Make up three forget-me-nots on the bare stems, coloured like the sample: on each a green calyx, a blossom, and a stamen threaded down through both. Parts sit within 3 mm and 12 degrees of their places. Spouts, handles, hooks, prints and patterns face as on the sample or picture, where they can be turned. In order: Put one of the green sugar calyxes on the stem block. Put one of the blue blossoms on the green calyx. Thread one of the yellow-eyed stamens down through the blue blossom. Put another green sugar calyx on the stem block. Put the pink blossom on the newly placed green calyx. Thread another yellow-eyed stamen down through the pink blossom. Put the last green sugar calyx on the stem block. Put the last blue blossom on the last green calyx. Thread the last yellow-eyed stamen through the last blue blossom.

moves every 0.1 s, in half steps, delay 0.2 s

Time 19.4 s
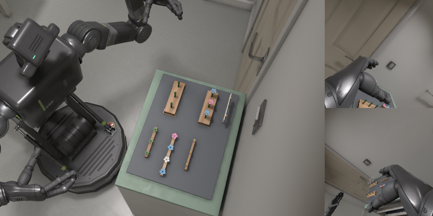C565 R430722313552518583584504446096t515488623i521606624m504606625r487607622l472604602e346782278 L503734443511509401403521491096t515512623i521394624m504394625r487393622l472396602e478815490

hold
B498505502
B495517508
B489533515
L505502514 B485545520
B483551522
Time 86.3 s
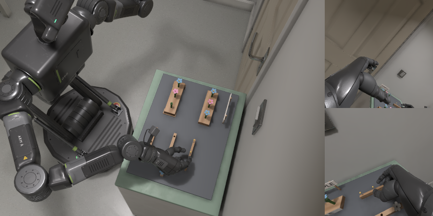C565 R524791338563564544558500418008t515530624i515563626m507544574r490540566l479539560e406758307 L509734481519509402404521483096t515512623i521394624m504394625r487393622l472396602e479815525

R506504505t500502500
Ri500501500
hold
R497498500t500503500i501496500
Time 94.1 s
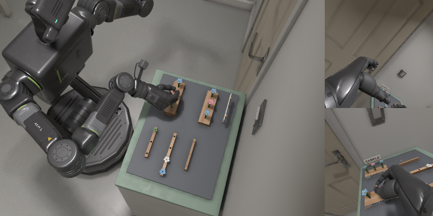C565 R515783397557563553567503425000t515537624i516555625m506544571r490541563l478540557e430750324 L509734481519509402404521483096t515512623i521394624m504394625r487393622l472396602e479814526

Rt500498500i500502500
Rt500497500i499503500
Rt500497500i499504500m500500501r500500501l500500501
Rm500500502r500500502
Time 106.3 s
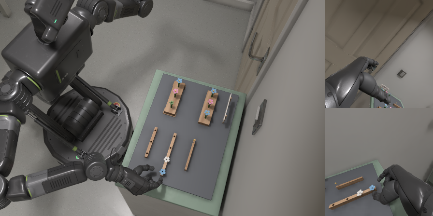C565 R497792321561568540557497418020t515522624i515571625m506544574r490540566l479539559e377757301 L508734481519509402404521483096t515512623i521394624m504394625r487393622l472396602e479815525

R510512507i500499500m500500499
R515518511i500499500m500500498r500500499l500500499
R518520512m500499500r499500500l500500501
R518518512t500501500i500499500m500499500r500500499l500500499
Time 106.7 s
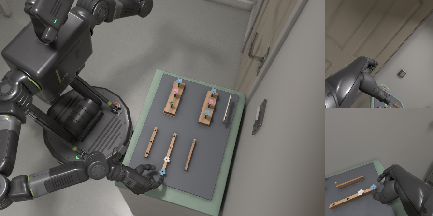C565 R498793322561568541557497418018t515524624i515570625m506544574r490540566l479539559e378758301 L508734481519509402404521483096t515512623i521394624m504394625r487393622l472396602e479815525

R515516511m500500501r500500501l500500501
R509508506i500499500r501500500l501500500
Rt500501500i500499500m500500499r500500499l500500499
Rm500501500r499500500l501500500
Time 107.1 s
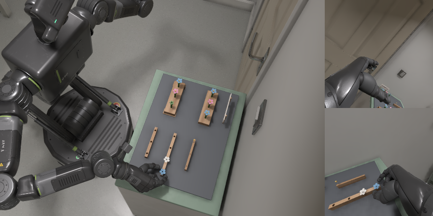C565 R501797324561568540557497418017t515525624i515570625m506543574r490540566l478539559e382760301 L508734481519509402404521483096t515512623i521394624m504394625r487393622l472396602e479815525

Ri500499500m500500499r500500499l500500499
Rt500503500i500496500m500500501r500500501l500500501
Rt500504500
Ri500496500
Rt500503500i500496500
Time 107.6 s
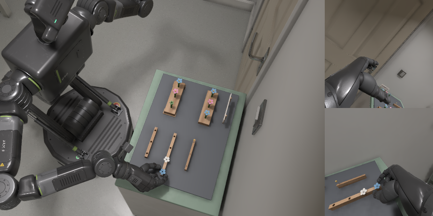C565 R502797324561568540557497418013t515527624i516567625m506543573r490540565l479539559e383760301 L508734481519509402404521483096t515512623i521394624m504394625r487393622l472396602e479815525

Rt500503500i500496500
Rt500503500i500496500
Rt500501500i500499500
Ri500499499m500500499r500500499l501500499
Rm500500498r500500498l501500498
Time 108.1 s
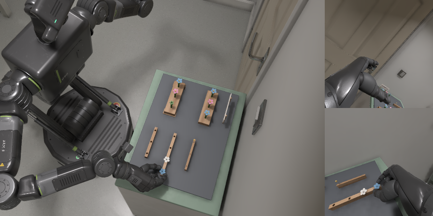C565 R502797324561568540557497418009t515530624i516563626m506543574r490540566l478539560e383760301 L508734481519509402404521483096t515512623i521394624m504394625r487393622l472396602e479815525

Rt500503499i500497499
Rm500500498
Rr500500499
hold
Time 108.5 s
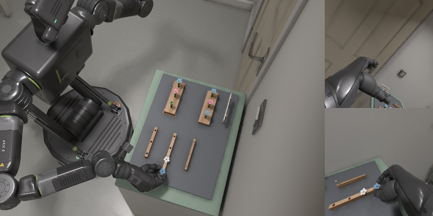C565 R502797324561568540557497418009t515529624i516563625m506544572r490540564l479539558e383760301 L508734481519509402404521483096t515512623i521394624m504394625r487393622l472396602e479815525

hold
R499496498l500501500
R499492498
R499484498
R498478501e501484502
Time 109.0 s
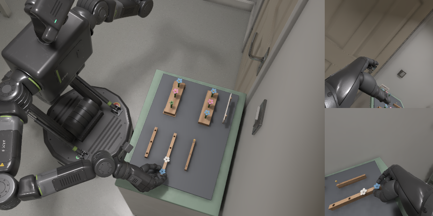C565 R502797324561568540557497418009t515530624i515563625m506544571r490540564l479539557e383760301 L508734481519509402404521483096t515512623i521394624m504394625r487393622l472396602e479815525

R499466513e501478502
R501458529e510476503
R502458558e520482503
R503466584502500499500e533482506
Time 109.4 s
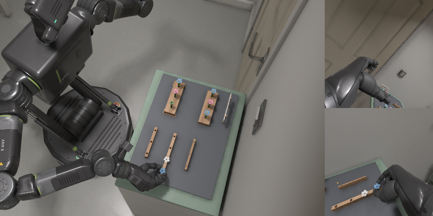C565 R502793325561568540557497418009t515530624i515563625m506544571r490540564l479540558e383757302 L508734481519509402404521483096t515512623i521394624m504394625r487393622l472396602e479815525

R504472605
R503476611
R504478615500502500500
R503482614
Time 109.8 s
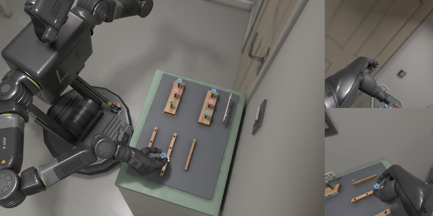C565 R502787339561568541557497418009t515530624i515563625m506544571r490540564l479540558e389754303 L508734481519509402404521483096t515512623i521394624m504394625r487393622l472396602e479815526

R504486615502502499500
R503486614e587476539
R504488608
R501490595500502500500
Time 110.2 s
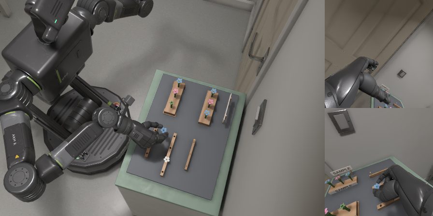C565 R503783361562567540556497417009t515530624i515563625m506544571r490540564l479540558e403751307 L508734482519509402404521483096t515512623i521394624m504394625r487393622l472396602e479815526

R500494572
R499496547
R500498520
hold
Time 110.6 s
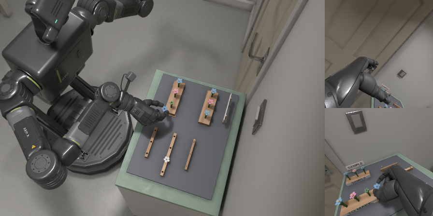C565 R504782380563567540555497417009t515530624i515563625m506544571r490540564l479540558e419747315 L509735482519509402404521483096t515512623i521394624m504394625r487393622l472396602e479815526

hold
hold
hold
hold
hold
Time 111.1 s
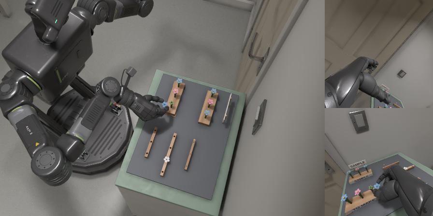C565 R504782383563567540555498417009t515530624i515563625m506544571r490540564l479540558e421747317 L508734481519509402404521483096t515512623i521394624m504394625r487393622l472396602e479814526

R498498497
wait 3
R505498504
R515498511497502500500
R527498517494502499500
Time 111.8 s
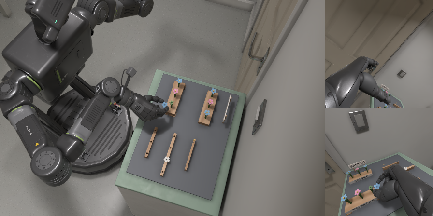C565 R504782382563567540555498417009t515530624i515563625m506544571r490540564l479540558e421747317 L508734482519509402404521483096t515512623i521394624m504394625r487393622l472396602e479815526

R532498521492502499500
R526502519494502499500
R515504511
R504508502
